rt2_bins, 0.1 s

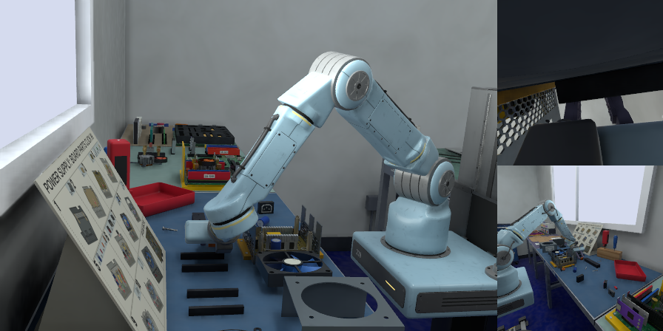R 561 59 18, 0 -81 -59, 100 0 0, 29. Base. Camera 693 1067 411, -18 -96 -21, -98 17 6

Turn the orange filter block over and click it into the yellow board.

0 128 128 128 139 128 128 153 128 128 128
